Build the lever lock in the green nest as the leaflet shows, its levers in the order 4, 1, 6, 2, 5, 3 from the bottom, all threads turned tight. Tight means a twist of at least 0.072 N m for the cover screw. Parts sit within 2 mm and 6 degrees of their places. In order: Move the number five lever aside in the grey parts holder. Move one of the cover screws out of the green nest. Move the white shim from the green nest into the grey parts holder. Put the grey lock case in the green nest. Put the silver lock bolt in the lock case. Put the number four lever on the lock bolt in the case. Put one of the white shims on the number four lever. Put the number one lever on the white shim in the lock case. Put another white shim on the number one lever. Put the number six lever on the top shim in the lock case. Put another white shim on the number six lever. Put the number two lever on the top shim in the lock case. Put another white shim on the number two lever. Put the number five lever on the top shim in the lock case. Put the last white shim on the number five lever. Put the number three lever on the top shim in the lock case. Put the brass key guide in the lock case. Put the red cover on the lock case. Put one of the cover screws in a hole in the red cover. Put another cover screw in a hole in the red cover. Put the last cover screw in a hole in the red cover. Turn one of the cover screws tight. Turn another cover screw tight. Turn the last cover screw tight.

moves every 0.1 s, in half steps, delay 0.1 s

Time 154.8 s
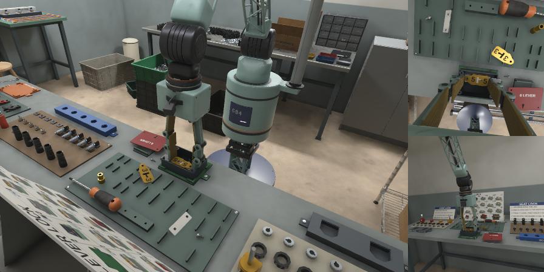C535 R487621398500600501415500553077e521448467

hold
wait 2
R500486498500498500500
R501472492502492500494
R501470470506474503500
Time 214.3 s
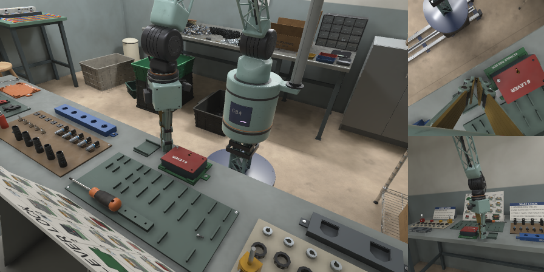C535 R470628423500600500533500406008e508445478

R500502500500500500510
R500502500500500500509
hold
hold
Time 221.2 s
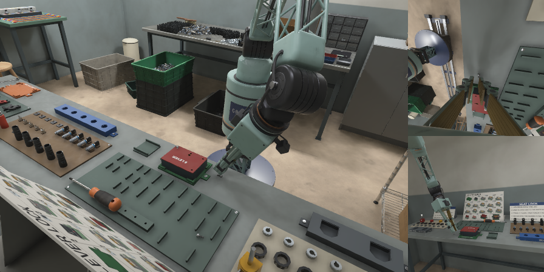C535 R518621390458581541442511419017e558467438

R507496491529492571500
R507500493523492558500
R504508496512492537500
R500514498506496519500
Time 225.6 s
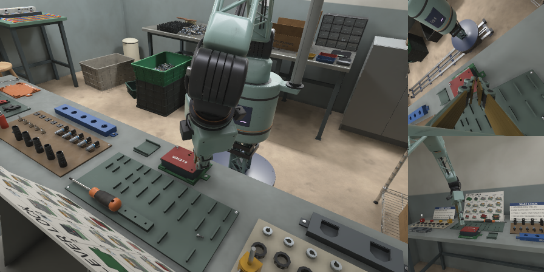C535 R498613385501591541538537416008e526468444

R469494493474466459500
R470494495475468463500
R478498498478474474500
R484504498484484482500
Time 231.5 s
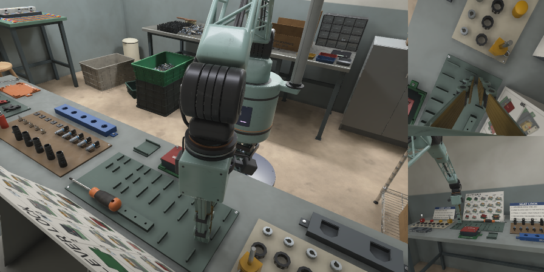C535 R503624337500600500478500402013e530478434

R500514500500498500500
R500510500
R500504500500500500487
hold
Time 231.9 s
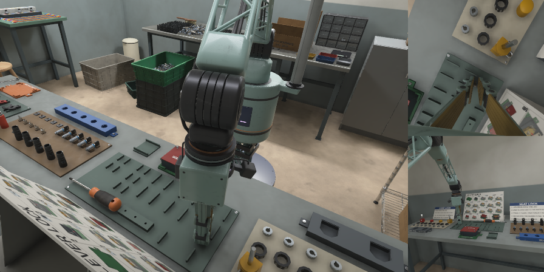C535 R503627337500600500480500402012e530479433

hold
hold
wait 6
R502486504
R505472511500496500500
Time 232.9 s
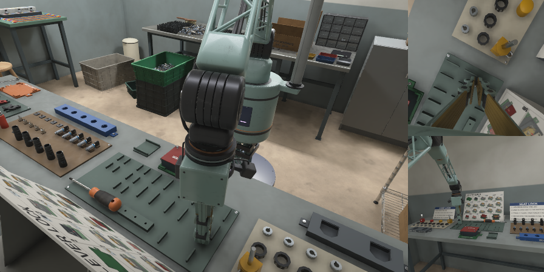C535 R503627337500600500480500402008e530479434

R513470533500486500500
R523480558502478500500
R534490588502468500500
R542494607502458500500
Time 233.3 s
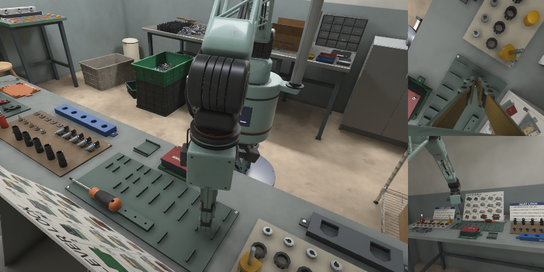C535 R506622346499600499492499400008e533467442

R543498613502456498500
R540498604504460498500
R532502581506470499500
R523508556506478499500
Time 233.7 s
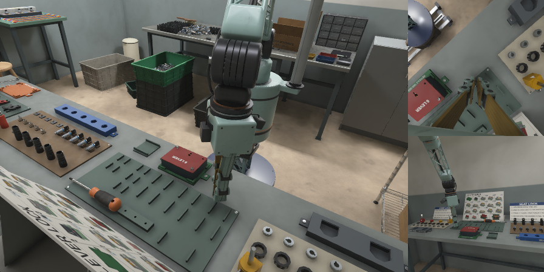C535 R515621369499600497523498403008e538454454

R511512529506488499500
R505512515506494499500
R501512506504498498500
R500514504
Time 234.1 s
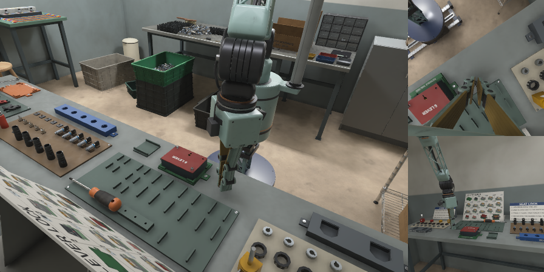C535 R518623375499600500531500405008e538453454

R500512502
R500514502498498500500
R502516502
R500514502
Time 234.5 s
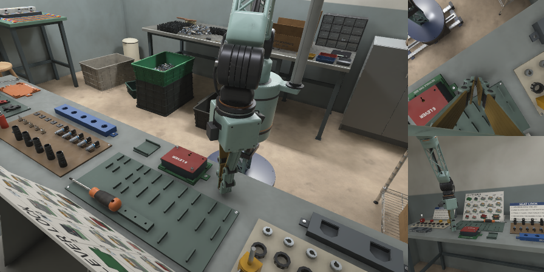C535 R518627376500600500532500405008e538455452

R500508500
hold
hold
R500500500500500500510
R500500500500500500506
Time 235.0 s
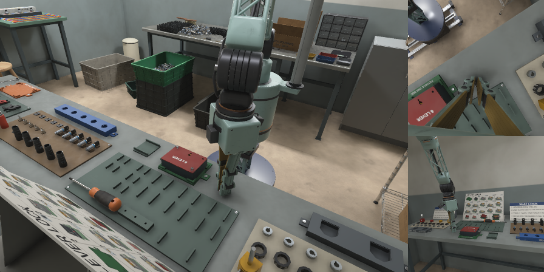C535 R518628376500600500532500405008e537455452

hold
hold
hold
hold
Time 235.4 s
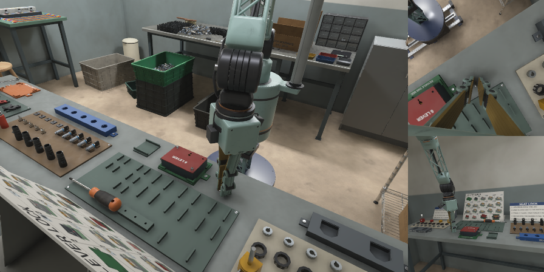C535 R518628376500600500532500405014e537455452

hold
hold
R500484500500502500500
R500470500502508498503
R498468498506526497500
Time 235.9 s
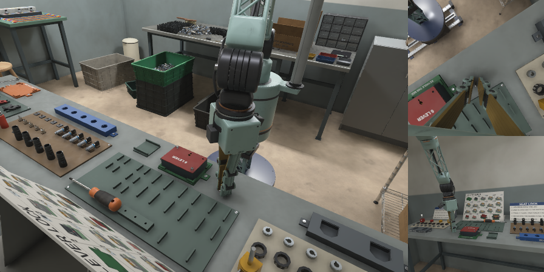C535 R518626376500600500530500405014e538454454

R496480498511548493500
R496490498515566489500
R494496499517578488500
R494502497521582488500
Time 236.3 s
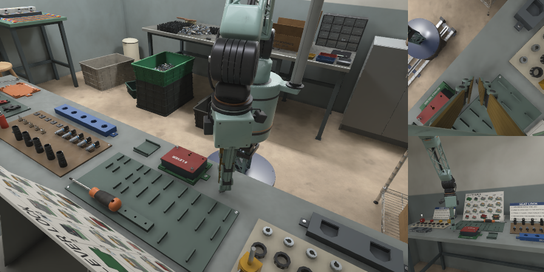C535 R517622375507600507492507401017e534457451

R494500499525582488500
R494500497527580489500
R496500498529580491500
R496500498531578491500
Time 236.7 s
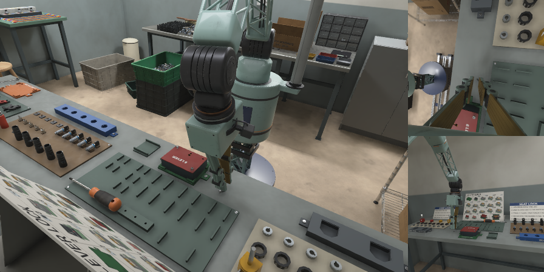C535 R516621375519597516443524421017e528463447

R496500500533578489500
R494502499537576490500
R494500497539572490500
R496500498541570490500
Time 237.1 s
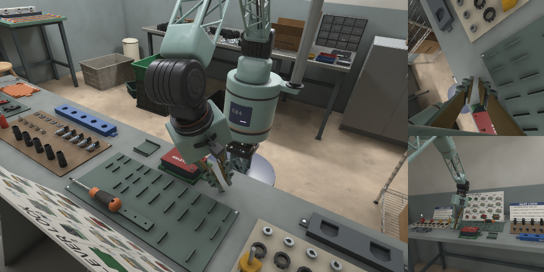C535 R515621375536590523413542474017e518472442

R494500499545568490500
R494502497547566490500
R494502497549562491500
R496500500553560489500
